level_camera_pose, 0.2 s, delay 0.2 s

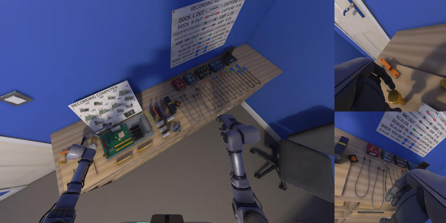R 331 679 212, 0 100 0, -1 0 100, 32, tips 15 23 124, 23 70 125, 5 70 126, -13 70 122, -33 70 109. L -624 871 69, 0 100 0, 100 0 1, 22, tips 15 -21 124, 23 -72 125, 5 -44 74, -11 -40 66, -27 -38 60. Base. Head 0 66. Camera 926, 0 91 41, 100 0 0
R583670303500600500499500600032t500500500i500500500m500500500r500500500l500500500 L344718267500600500600500501022t500500500i500500500m500500500r500500500l500500500 B500500500 E500500

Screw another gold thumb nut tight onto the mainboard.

L344718267500600500600500501019t500496500i500501500
